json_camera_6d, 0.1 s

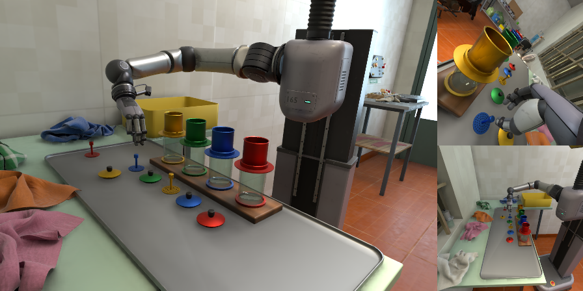R -221 -16 794, -2 97 25, 54 22 -81, 23, tips 13 21 105, 20 57 106, 5 57 105, -8 34 55. Base. Camera 327, 6 -95 -30
{"arm": {"position": [-0.221, -0.016, 0.794], "rotation": [0.842, -0.120, 0.526, 0.539, 0.217, -0.814], "gripper": 0.023, "thumb": [0.013, 0.021, 0.105], "index": [0.020, 0.057, 0.106], "middle": [0.005, 0.057, 0.105], "ring": [-0.008, 0.034, 0.055]}, "base": [0.000, 0.000, 0.000]}

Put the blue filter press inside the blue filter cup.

{"arm": {"position": [-0.227, 0.017, 0.806], "rotation": [0.841, -0.115, 0.528, 0.540, 0.223, -0.812], "gripper": 0.023, "thumb": [0.013, 0.021, 0.105], "index": [0.020, 0.057, 0.106], "middle": [0.005, 0.057, 0.105], "ring": [-0.008, 0.034, 0.054]}, "base": [0.000, 0.000, 0.000]}
